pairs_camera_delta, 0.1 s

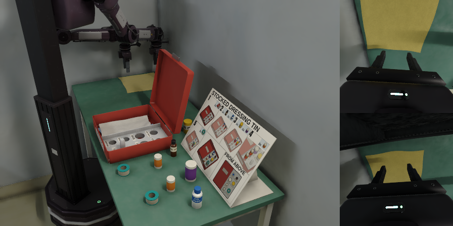R -84 -313 2023, 0 86 50, 36 47 -81, 60. L -270 -280 1963, 0 86 51, 35 47 -81, 60. Base. Camera 868, 0 -86 -51

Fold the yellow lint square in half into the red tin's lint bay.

R: position x=+0 y=+23 z=+13 | L: position x=+0 y=+22 z=+13 rotation rx=-0.1 ry=+0.0 rz=+0.0 | base forward=+0 left=+0 turn_left=+0.0
